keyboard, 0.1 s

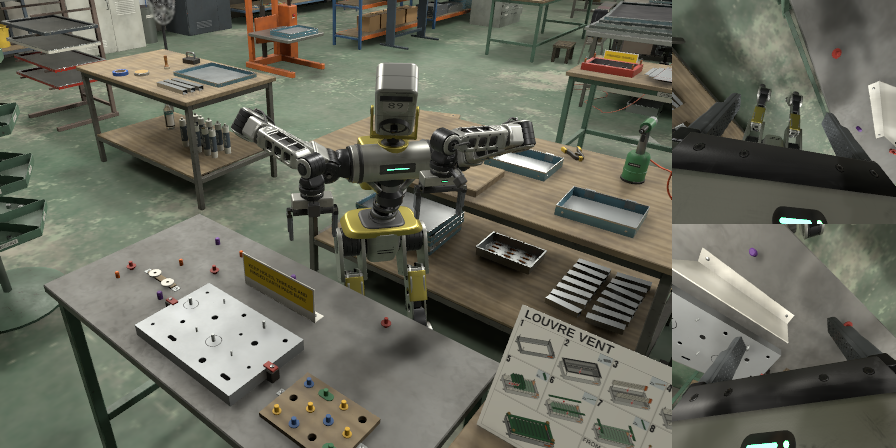R -65 803 1344, 0 100 0, 98 0 17, 110. L 283 738 1351, 0 100 0, -98 0 -17, 110. Base. Camera 1051, 0 50 87, 100 0 0

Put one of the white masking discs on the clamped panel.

B 0 0 -1.8
